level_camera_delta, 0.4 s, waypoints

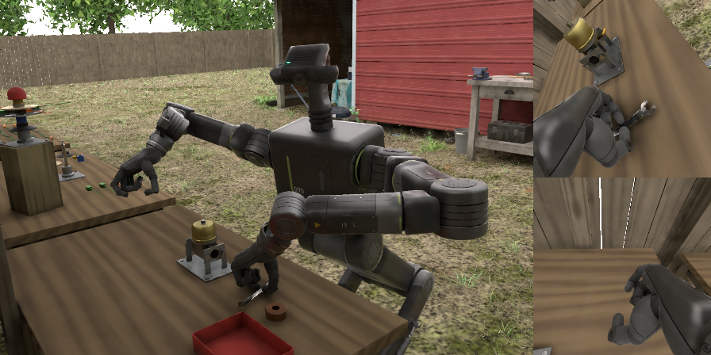R -348 380 1164, 8 88 -46, -98 0 -18, 24, tips 17 20 106, 16 74 107, 6 43 74, -10 40 66, -21 40 59. L -35 520 909, 4 100 -3, 79 -6 -61, 1, tips 18 -33 107, 19 -55 107, 7 -44 64, -10 -42 57, -22 -41 52. Base. Camera 1378, -1 28 96, 100 4 0

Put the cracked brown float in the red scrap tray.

R499500501500500500501t500501501i500500500m500500500r500500500l500500499 L500500500500500500510t500507500i499489500m500501505r500502505l500501504 B500500500
